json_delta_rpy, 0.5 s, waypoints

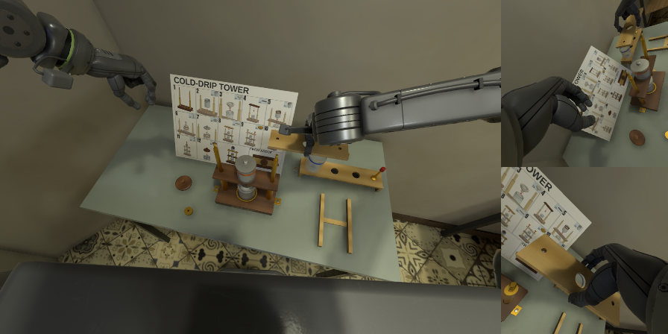R 450 -123 271, 0 0 -100, 99 -17 0, 51, tips 12 7 105, 20 71 105, 5 71 105, -8 36 47, -19 35 42. L 453 249 383, 0 0 -100, -71 70 0, 14, tips 12 -26 104, 20 -53 106, 6 -53 105, -8 -34 55, -18 -33 50. Base. Head 3 59. Camera 122 4 681, 52 3 -85, 5 -100 0

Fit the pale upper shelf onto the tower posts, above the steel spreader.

{"right": {"position": {"x": -19.7, "y": 121.4, "z": 52.7}, "grip": 0.44, "thumb": {"thumb_x": 2.2, "thumb_y": 21.9, "thumb_z": -3.1}, "index": {"index_x": -1.0, "index_y": -12.3, "index_z": -1.1}, "middle": {"middle_x": -0.2, "middle_y": -10.4, "middle_z": -1.9}, "ring": {"ring_x": -0.1, "ring_y": -0.3, "ring_z": 0.2}, "little": {"little_x": 0.4, "little_y": -0.4, "little_z": 0.7}}, "left": {"position": {"x": -0.3, "y": 0.8, "z": 0.1}, "rotation": {"roll": -0.1, "pitch": 0.0, "yaw": 0.0}, "grip": 0.17, "thumb": {"thumb_x": -0.4, "thumb_y": -0.2, "thumb_z": 0.0}, "index": {"index_x": 0.0, "index_y": -0.1, "index_z": 0.0}, "middle": {"middle_x": 0.0, "middle_y": 0.6, "middle_z": 0.1}, "ring": {"ring_x": 0.0, "ring_y": 0.1, "ring_z": 0.0}, "little": {"little_x": 0.6, "little_y": -0.3, "little_z": -0.4}}, "base": {"forward": -0.1, "left": 0.1, "turn_left": 0.0}}
